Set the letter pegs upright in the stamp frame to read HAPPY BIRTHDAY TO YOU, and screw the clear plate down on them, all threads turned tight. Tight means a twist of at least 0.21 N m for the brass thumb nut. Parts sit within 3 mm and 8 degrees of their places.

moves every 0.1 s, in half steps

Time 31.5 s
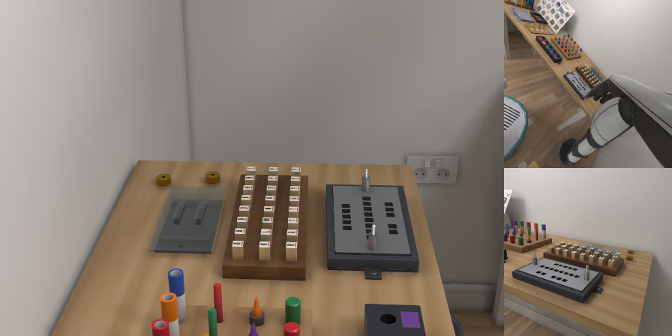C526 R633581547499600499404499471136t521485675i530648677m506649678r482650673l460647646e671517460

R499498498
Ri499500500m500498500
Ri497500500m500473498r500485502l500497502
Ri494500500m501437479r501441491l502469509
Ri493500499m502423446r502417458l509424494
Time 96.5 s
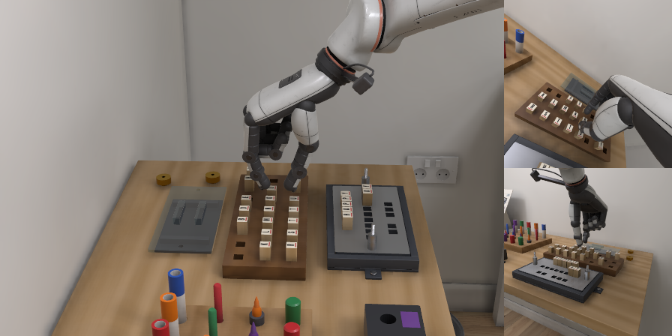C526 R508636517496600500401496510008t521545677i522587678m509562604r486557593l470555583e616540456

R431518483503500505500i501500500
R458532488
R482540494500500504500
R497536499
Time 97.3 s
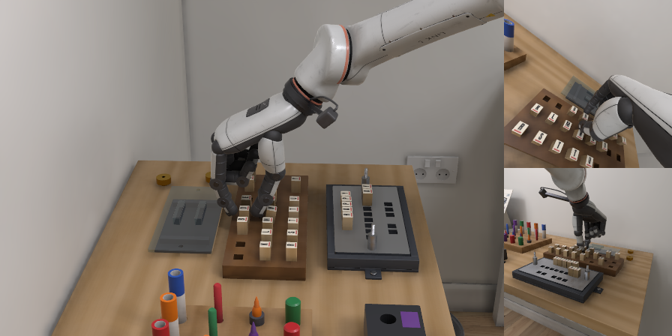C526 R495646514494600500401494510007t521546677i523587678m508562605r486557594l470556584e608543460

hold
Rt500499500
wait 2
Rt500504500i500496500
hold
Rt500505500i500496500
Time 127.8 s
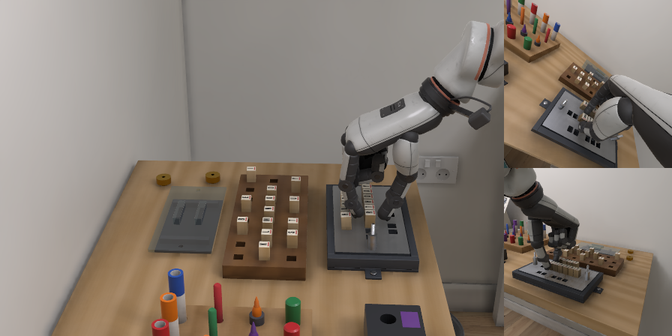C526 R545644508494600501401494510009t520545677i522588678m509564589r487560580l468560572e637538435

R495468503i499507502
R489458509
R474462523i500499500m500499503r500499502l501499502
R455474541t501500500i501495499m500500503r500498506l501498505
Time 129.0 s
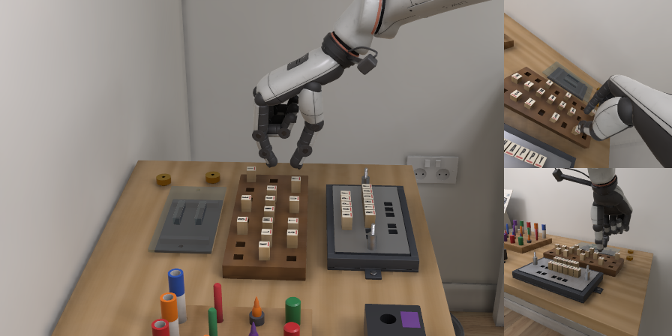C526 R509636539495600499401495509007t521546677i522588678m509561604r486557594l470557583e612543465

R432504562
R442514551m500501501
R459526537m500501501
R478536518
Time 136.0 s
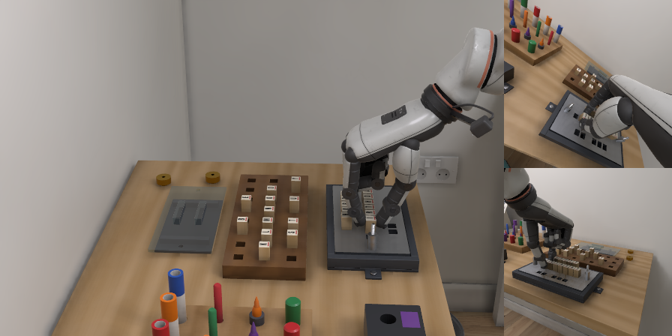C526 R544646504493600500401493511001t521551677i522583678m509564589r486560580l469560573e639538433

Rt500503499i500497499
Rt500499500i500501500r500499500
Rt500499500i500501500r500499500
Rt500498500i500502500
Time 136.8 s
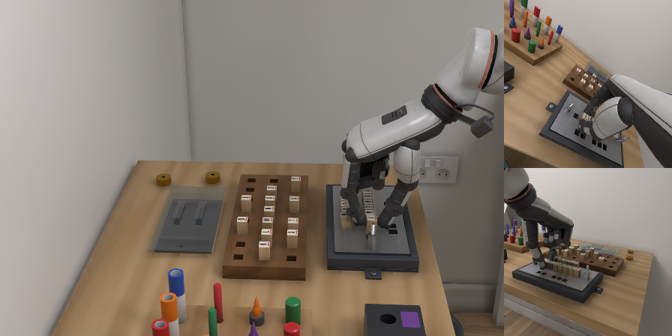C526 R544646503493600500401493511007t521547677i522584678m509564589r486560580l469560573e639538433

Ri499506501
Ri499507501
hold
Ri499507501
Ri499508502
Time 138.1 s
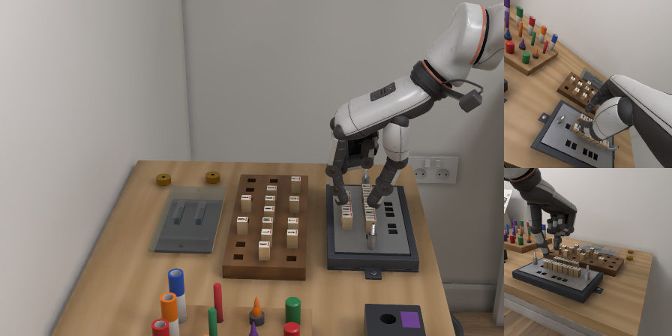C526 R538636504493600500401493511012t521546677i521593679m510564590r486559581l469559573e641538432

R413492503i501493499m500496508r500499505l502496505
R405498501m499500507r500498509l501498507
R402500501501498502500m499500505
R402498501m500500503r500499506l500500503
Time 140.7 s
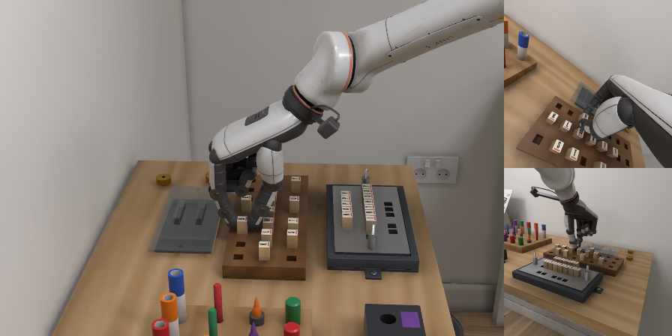C526 R494646505494600500401494510001t521551676i522583678m509562602r486557591l470556581e611542456

R500472500t501513496i502488496m500500495r500500496l501501496
R502454499m500500496r500500496l501501496
R508442498m500500496r500500496
R526450496m500500496r500501496l500501497
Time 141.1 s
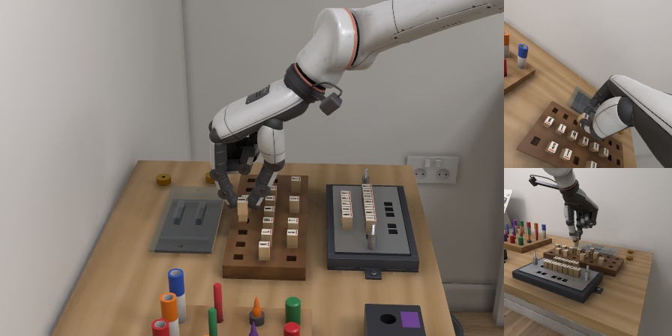C526 R495638505494600500401494510000t521551676i523583678m509563597r486557586l470557577e614540454

R546464495m500500496r499501496l500501497
R571482490m500500496r499501496l500501497
R591494487m500500496r499501497l500501497
R604500486m500501496r500502497
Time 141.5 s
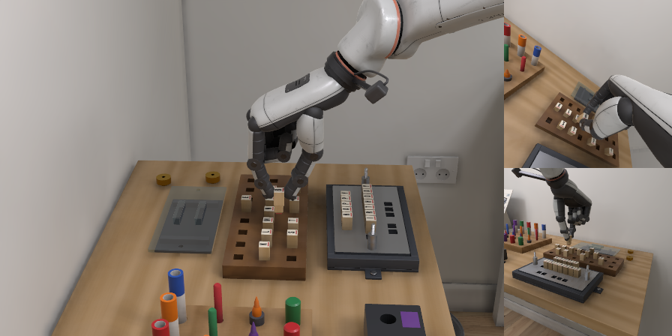C526 R509633503493600501401493510001t521551676i523583678m509563592r486558582l470558574e626538447

R604500486
R602500487
R602502487m500500499r499502499l500501499
R593504488
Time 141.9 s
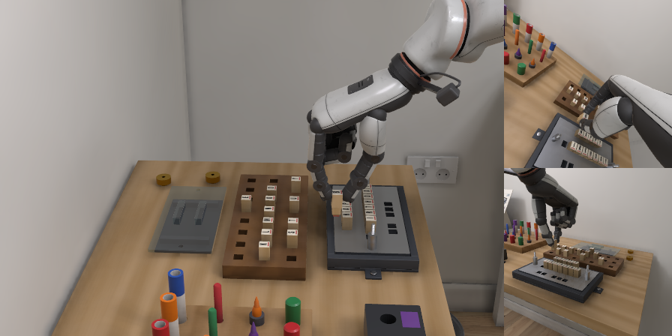C526 R533633500492600501401492510001t521551676i523583678m509564589r486560580l469559572e640538435

R584506489
R558518491
R532532495
R511534498
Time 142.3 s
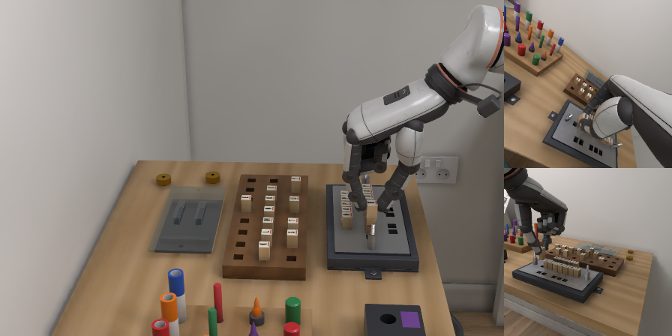C526 R544637498493600501401493510001t521551676i523583678m509564589r485561579l469560572e645540427

R503528501
R500518500
hold
hold
hold
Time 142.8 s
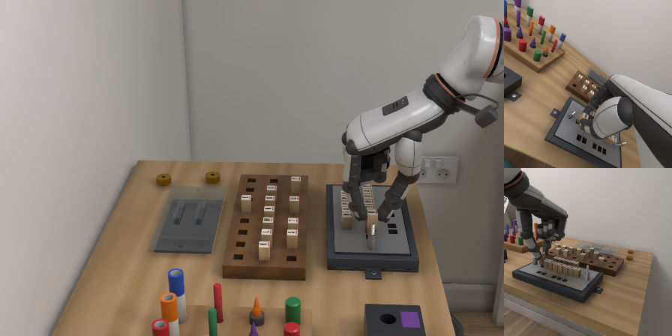C526 R544640498494600500401494510001t521551676i523583678m509564589r485561579l469560572e644539428

R501500502
R501504502501502502500
R501508502
R500510500
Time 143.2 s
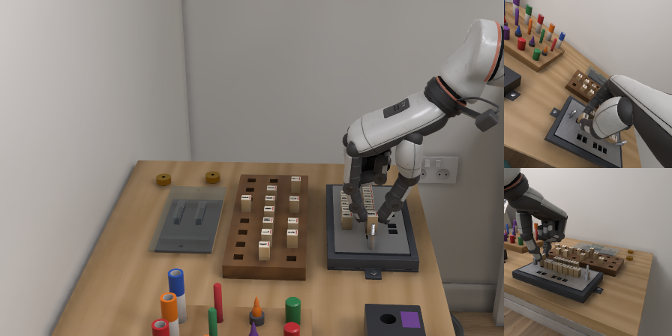C526 R544641499493600501401493510001t521551676i523583678m509564589r485561579l469560572e644539428

R500510500
R500510500
R500510500
R500510500
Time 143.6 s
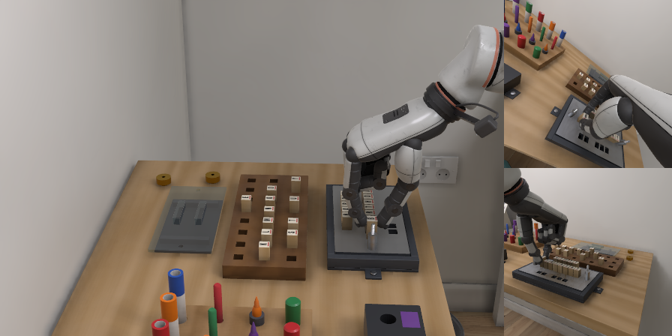C526 R544644499493600501401493510001t521551676i523583678m509564589r485561579l469560572e643539429

R500510500
R502510499
R501508497
hold
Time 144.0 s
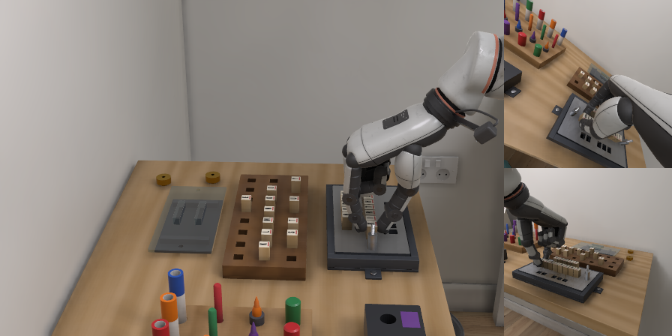C526 R544646499493600501401493510001t521551676i523583678m509564589r485561579l469560572e643539430

R500500500
hold
R500500500
Rt501508498i501493498
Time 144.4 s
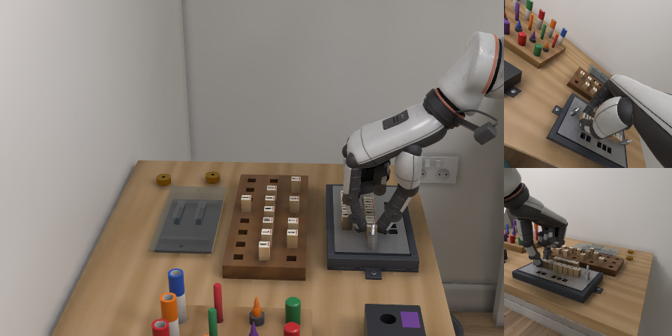C526 R544646499493600501401493510001t521551676i523583678m509564589r485561579l469560572e643539430

Rt500501500i500499500
Rt500499500i500501500
Rt500498500i500501500
Rt500498500i500502500
Rt500498500
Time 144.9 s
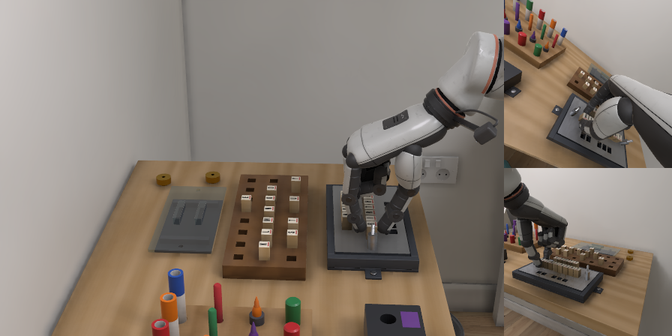C526 R544646499493600501401493510005t521548677i523585678m509564589r485561579l469560572e643539430

hold
Rt500498500m500500503r500498503l500499502
Ri499501500m500498510r500497509l501497508
Rt501499500m500500508r501499507l500498505
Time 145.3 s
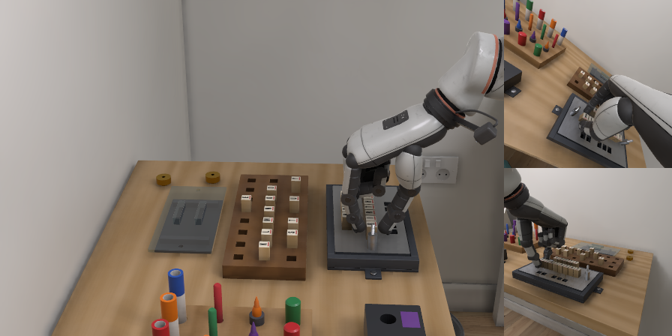C526 R544646499493600501401493510007t521547677i523586679m509563591r486559581l468559573e643539430

Rm500500504r500499504l501498507
Rm499498506r500500503l501499506
Rl501499505
Rm499500507r500500503
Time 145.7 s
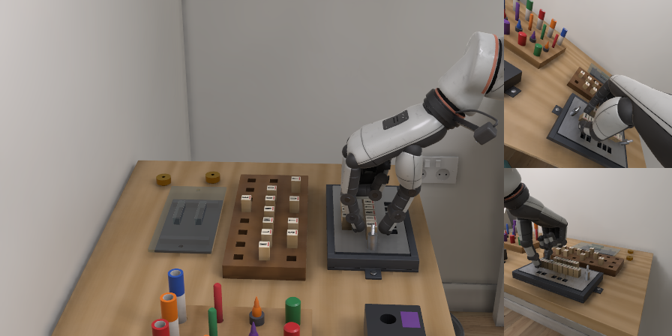C526 R544646499493600501401493510006t521546677i522587679m509560602r486558589l469556583e643539430

Rm500501503r500500503l501500502
R500494500m500501502r500500503
R500480500
R498466504r500499502
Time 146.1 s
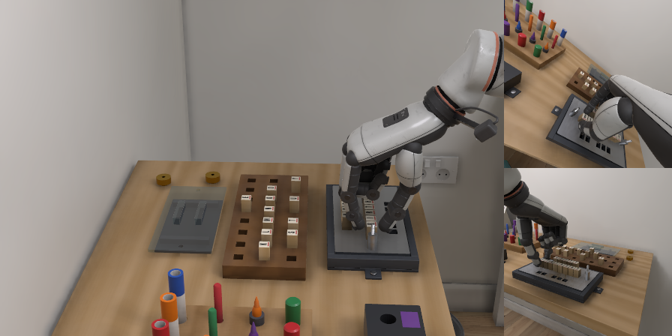C526 R544644499493600501401493510007t521546677i522587679m509561605r486558593l470556585e643539429

R489458509
R473460521
R448474541
R429490557
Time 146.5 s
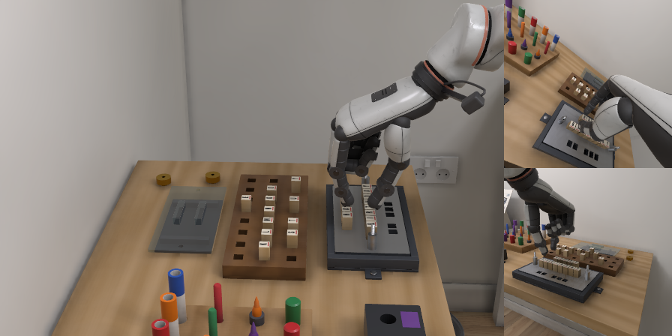C526 R538636504493600501401493510007t521546677i522587679m509561605r486557594l470556585e640538433

R419496563
R419502563
R423510558501498502500
R439520546
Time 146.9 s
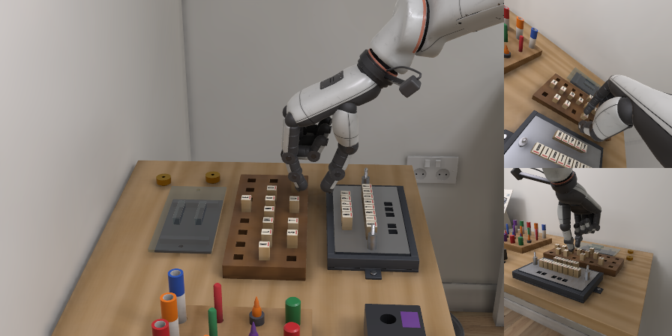C526 R521637517495600500401495510007t521546677i522587679m509561605r486557594l470556585e625538450

R464534526
R486542511
R497536502
R502522499
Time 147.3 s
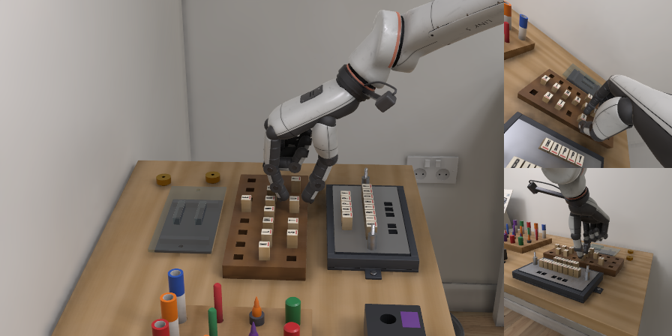C526 R516645521494600500401494509007t521546677i522587679m509561605r486557594l470556585e618540456

R503510498
hold
hold
hold
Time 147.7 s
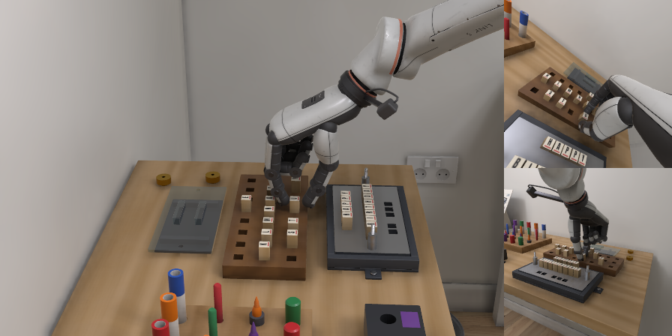C526 R516646521493600501401493509007t521546677i522587679m509561605r486557594l470556585e618540456

hold
hold
R501498497
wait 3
Rt500504500i501494500
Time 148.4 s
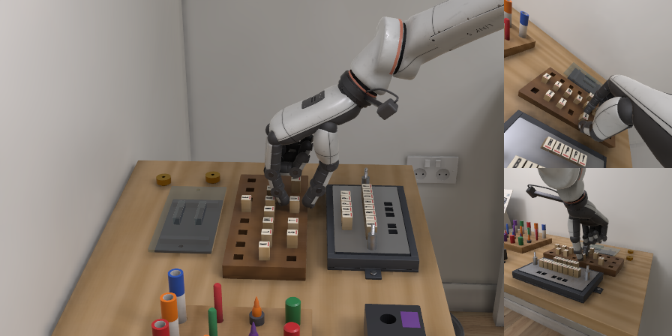C526 R516646521493600501401493509007t521546677i522587679m509561605r486557594l470556585e619540456

Rt500505500
Rt500505500i501493500
Rt500501500i500496499
Rt500505498i501492497m500500498r500501498l500500498
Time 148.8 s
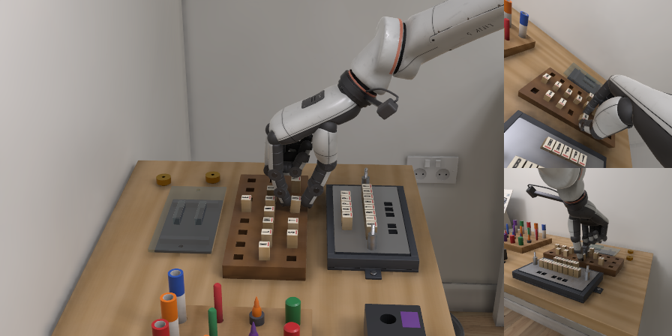C526 R516646521493600501401493509002t522549677i523583679m509561605r486557594l470556585e619540456

Rt501510496i502488495m500500495r500500496l500500496
R502494499t501514496i502487496r500500496l501500496
R502480499m500500495r500500496l501501496
R502464499m500500496r500500496l501501496
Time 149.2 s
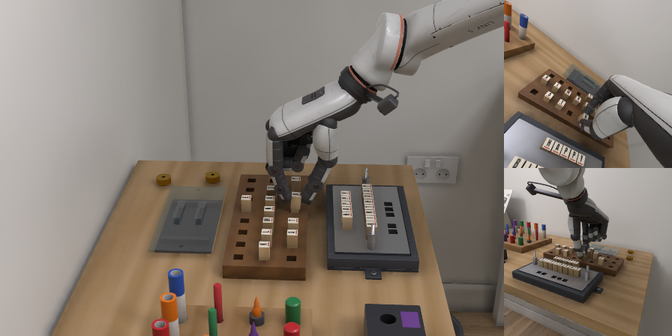C526 R516644521493600501401493509001t521550676i523582679m509562600r486557589l470556581e619540456

R504448500t501512496m500500496r500501496
R514444501m500500496r500501496l500501497
R534456503m500500496r500501496l500501497
R559474504499500498500m500500496r500501496l500501497
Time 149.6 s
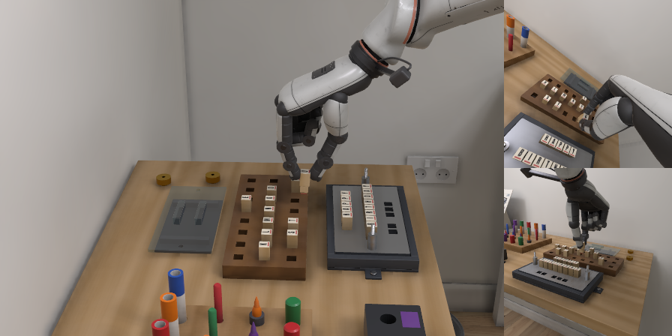C526 R521634522493600501401493509001t521550676i523582679m509562594r486558583l470558576e624539451

R583488506m500500496r499501496l500501497
R598496508
R603500508m500501497r499502498l500501498
R601502509
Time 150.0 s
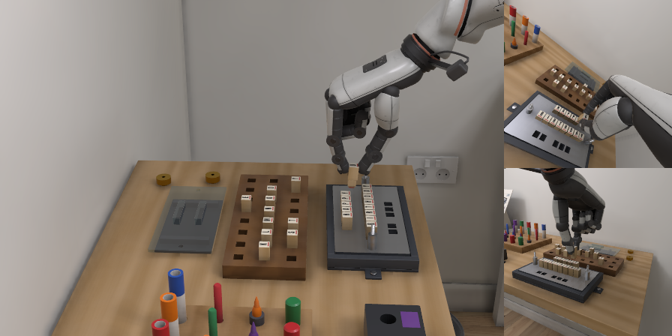C526 R542632523492600501401492510001t521550676i523582679m509563590r486559580l469559573e631538443

R590506506
R571512506
R544524504
R520534502
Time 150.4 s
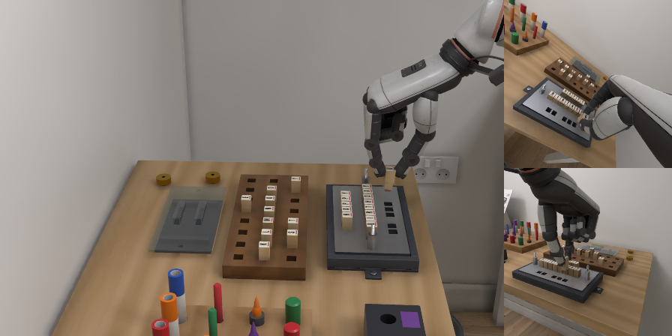C526 R555636525492600501401492510001t521550676i523582679m509563590r485560580l469559572e634538439

R504534500
R502524499
hold
hold
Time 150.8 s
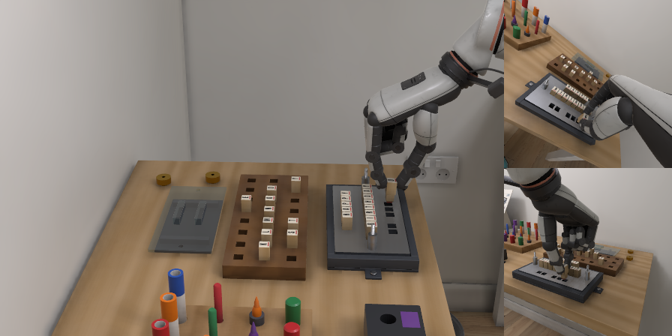C526 R555640525493600500401493509001t521550676i523582679m509563590r485560580l469559572e633538441

hold
hold
R497500499499500498500
R497504502500502496500
R497508502
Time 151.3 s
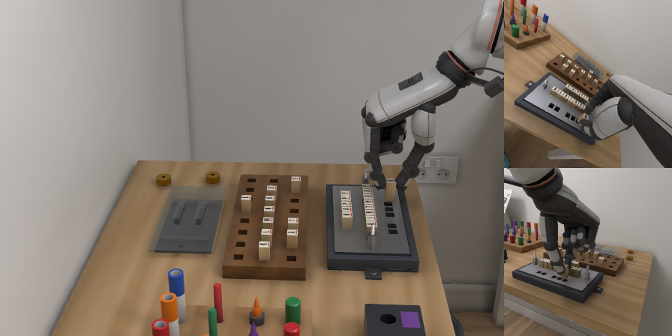C526 R555641525495600500401495510001t521550676i523582679m509563590r485560580l469559572e633538441

R500510500
R502510499
R499510498
R499510498
